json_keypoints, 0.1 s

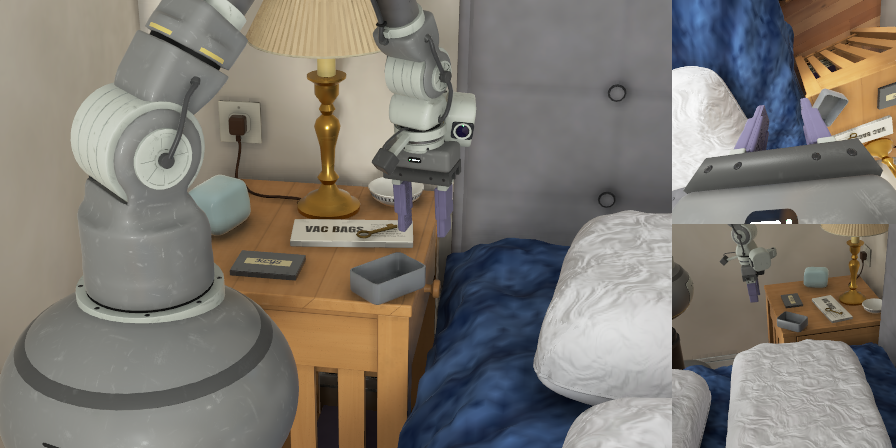R 384 -267 806, 8 -5 -100, 24 97 -3, 46. Camera -1023 -426 1452, 89 18 -42, 19 -98 -1
{"arm": {"points": [375.2, -261.2, 925.6, 376.5, -299.2, 807.0, 392.2, -234.8, 805.1]}}

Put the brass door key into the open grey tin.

{"arm": {"points": [437.8, -222.8, 898.2, 440.4, -264.7, 781.0, 465.1, -203.2, 778.3]}}
